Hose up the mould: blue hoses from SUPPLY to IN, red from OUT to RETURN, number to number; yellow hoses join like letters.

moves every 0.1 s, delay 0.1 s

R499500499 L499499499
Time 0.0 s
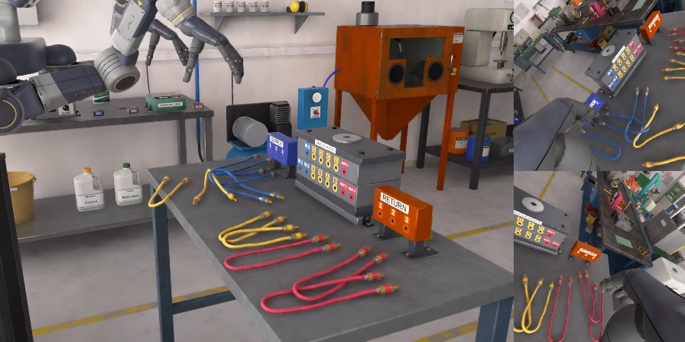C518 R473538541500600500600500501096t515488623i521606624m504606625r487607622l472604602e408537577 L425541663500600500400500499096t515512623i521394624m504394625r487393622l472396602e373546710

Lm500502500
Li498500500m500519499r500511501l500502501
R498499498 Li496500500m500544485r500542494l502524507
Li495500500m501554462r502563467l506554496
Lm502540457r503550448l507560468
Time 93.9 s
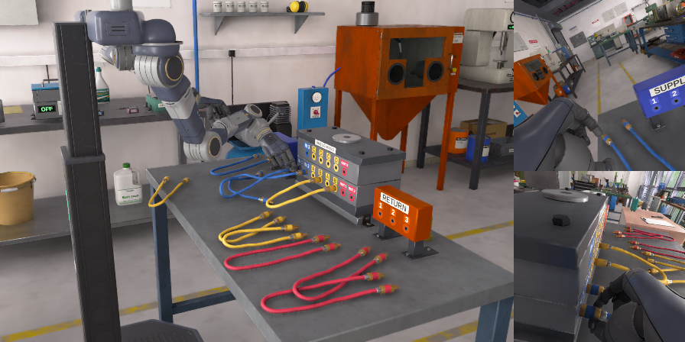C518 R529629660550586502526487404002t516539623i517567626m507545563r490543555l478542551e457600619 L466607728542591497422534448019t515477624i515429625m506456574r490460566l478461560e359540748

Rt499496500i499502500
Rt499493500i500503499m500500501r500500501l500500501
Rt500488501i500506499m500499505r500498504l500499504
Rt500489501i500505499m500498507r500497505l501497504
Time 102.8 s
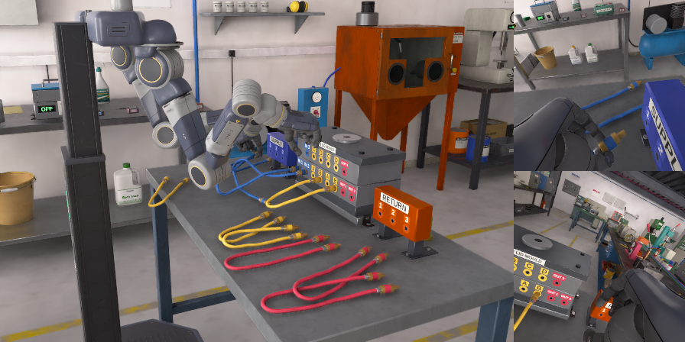C518 R531585562526591534591465523020t515523624i516571626m506544574r490540566l479539559e466605578 L498626700535589528563499422005t518468625i516440625m507456565r490460558l478459553e422603662

L498500522501516499500t502477491i504521491
L504508514501509499500t502476491i504522491r500499499
L508513507r499499499
L507512504t501477491i504522490r499499499
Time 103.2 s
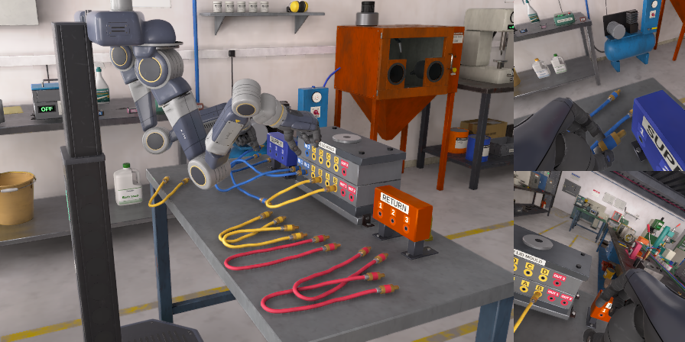C518 R531585563526591533591466523020t515523624i516571626m506544574r490540566l479539559e466605578 L497626709543588519541500409004t518467624i516440625m507455563r490459557l478458551e413608668

L504507503
L500503502t500483495i502516494r500499499
Lt500490497i500510497l500500499
R498499501 L498500500500501500500
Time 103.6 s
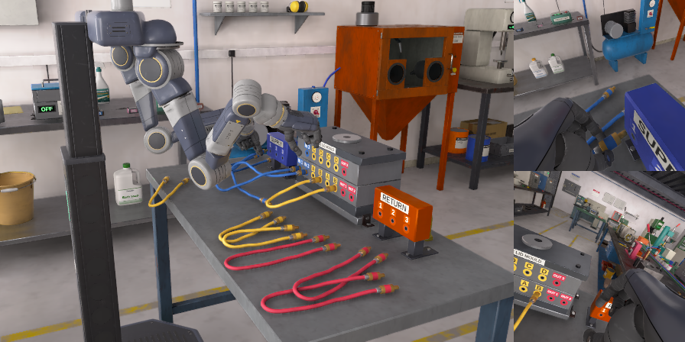C518 R531585563526591533591466523020t515523624i516571626m506544574r490540566l479539559e466605578 L500630710543588519541500409005t518467624i517440625m507455563r490458556l478458551e414607668

L499500500
hold
L501499500499504501500
L502498500499508501500
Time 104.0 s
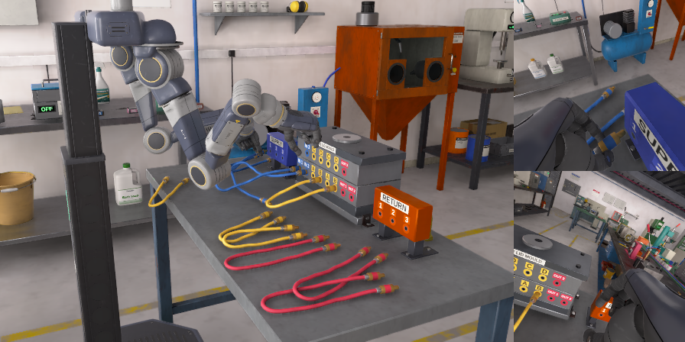C518 R531585563526591533591466523020t515523624i516571626m506544574r490540566l479539559e466605578 L500630710543588519541500409005t517468624i515439626m507455563r490457555l478458550e414607668

L502499500499509502500
L502499500499509502500
L501499500
L500499500500502500500
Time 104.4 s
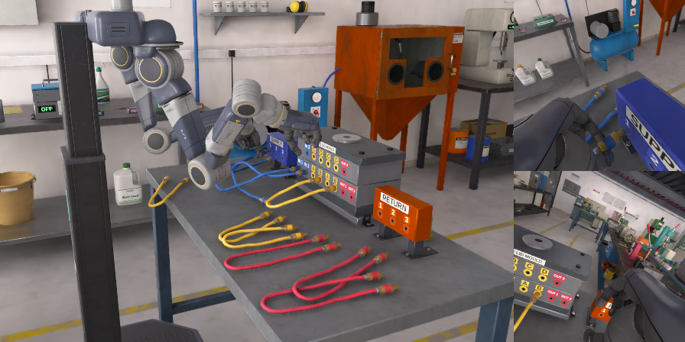C518 R531585563526591533591466523020t515523624i516571626m506544574r490540566l479539559e466605578 L501630710542590512529500404005t518468624i515439626m507455563r490457555l478458550e413608669

L499499500
hold
Lt499490497i502511496
hold
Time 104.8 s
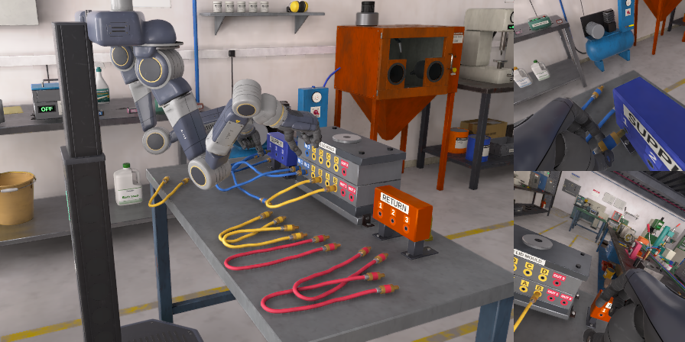C518 R531585563526591533591466523020t515523624i516571626m506544574r490540566l479539559e466605578 L502630710542590511527500404005t518468624i515439626m507455563r490457555l478458550e412608669

L499500502500501501500
L502500503
L504499504
hold
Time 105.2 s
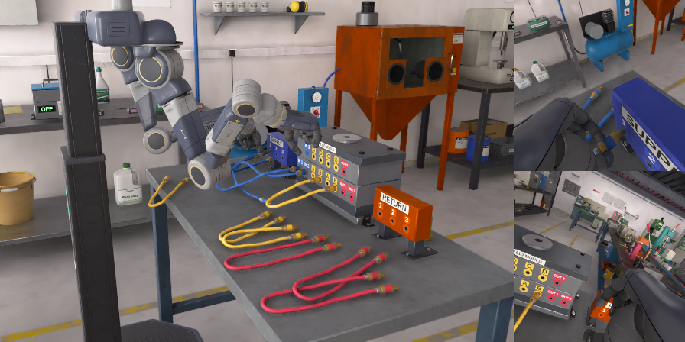C518 R531585563526591533591465523020t515523624i516571626m506544574r490540566l479539559e466605578 L502630710541590511526500403005t517468624i516440625m507455563r490457555l478458550e413608669

L500499501
hold
hold
L501498502499498499500t499487496i502513496r500500501l501500501
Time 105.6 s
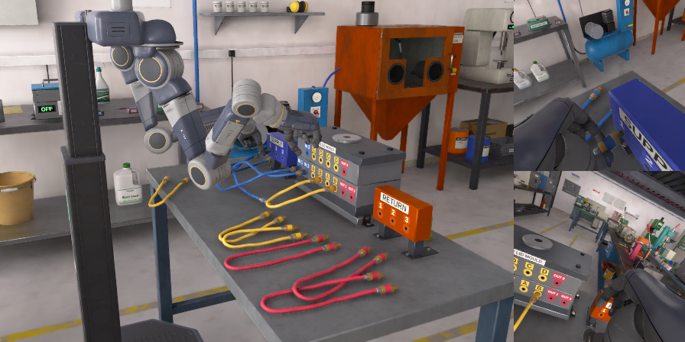C518 R531585563526591533591465523020t515523624i516571626m506544574r490540566l479539559e466605578 L503630711541590511526500403006t517468624i516440625m507455563r490457555l478458550e414608669

L504497502499495500500t500484495i503516494
L505498502500494500500t501480493i504520492
L506498501501495499500t502477491i504523490
L507499500500495500500t503473489i504526488
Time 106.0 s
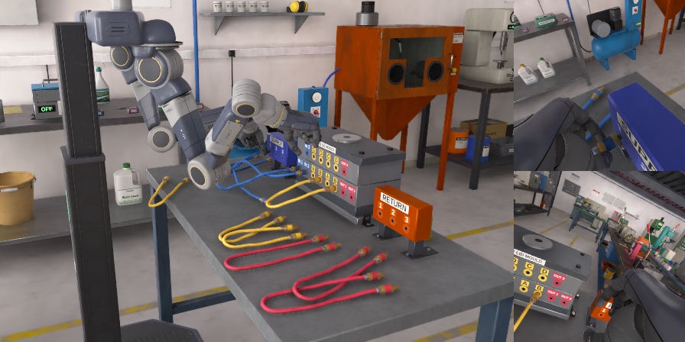C518 R531585563526591533591465523020t515523624i516571626m506544574r490540566l479539559e466605578 L504629711540590514533499406005t515467624i517440625m507455563r490457556l478458551e417606668

L509498499500496499500t504471488i502530485
L511498498500496499500t505469486i501533482
L511498499500496499500t508467484i506534481
L510497499500498499500i507534482
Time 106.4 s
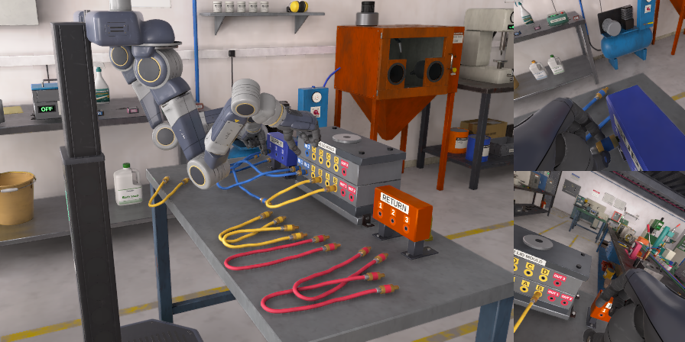C518 R530585563526591533591465523020t515523624i516571626m506544574r490540566l479539559e466605578 L506629711538591517541500409003t512466624i516440625m507455563r490457556l478458551e422604667

L509497500500500498500t507467484i507534482
L508498501
L508500502500501498500
L508502500
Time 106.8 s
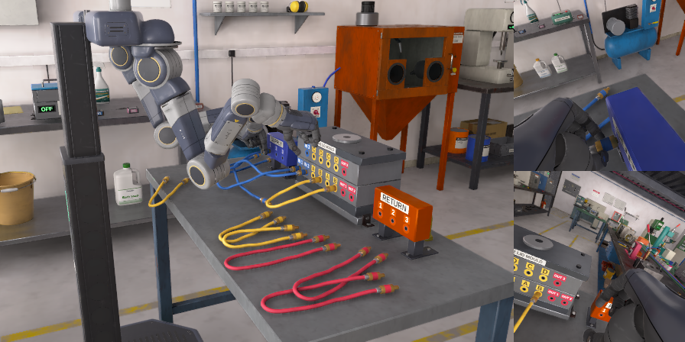C518 R530585563526591533591465523020t515523624i516571626m506544574r490540566l479539559e466605578 L506629712538591518543500410003t511465623i515439625m507455563r490457556l478458551e424603667

L508502497500500499500
L508500496e506496494
L509499496
L508498497
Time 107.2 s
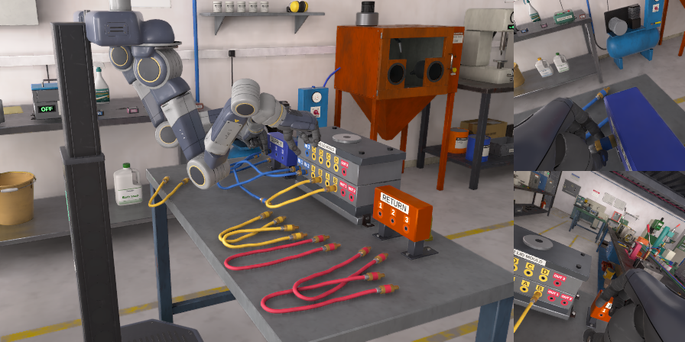C518 R530585563526591533591465523020t515523624i516571626m506544574r490540566l479539559e466605578 L507629712538591519545500411002t511463622i515438625m507455563r490457556l478458551e425602666

L507499498
L507499499
hold
hold
L504499499500504499500
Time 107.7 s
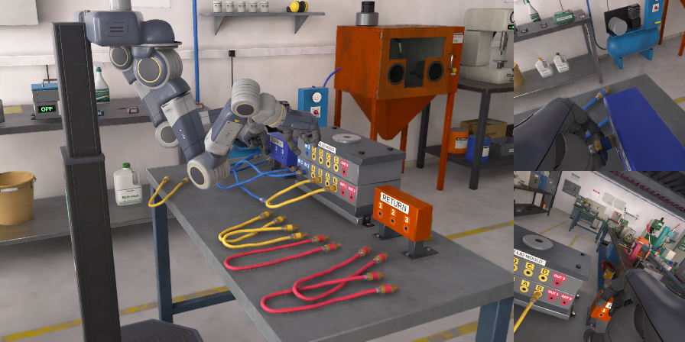C518 R530585563526591533591465523020t515523624i516571626m506544574r490540566l479539559e466605578 L507629712538591519545500411002t510463622i515437625m507455563r490457556l478458551e425602665

L500499499500507499500
L498500500500508499500
L496500500500508499500
L496499500
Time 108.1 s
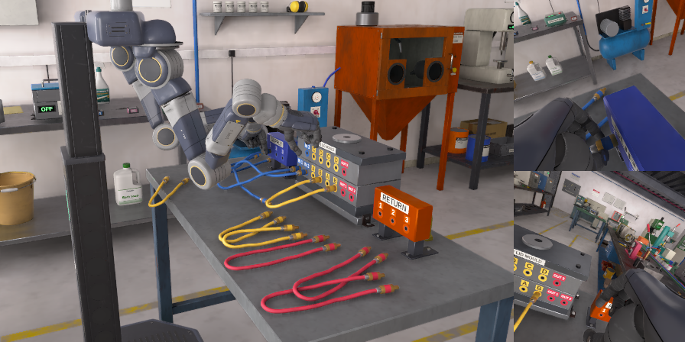C518 R531585563526591533591466523020t515523624i516571626m506544574r490540566l479539559e466605578 L506629712540590516538500407002t513464623i515438625m507455563r490457556l478458551e422604666

hold
Lt504471487i506532485r500499499
Lt504468484i507535482
hold
Le500501506
Le500502513
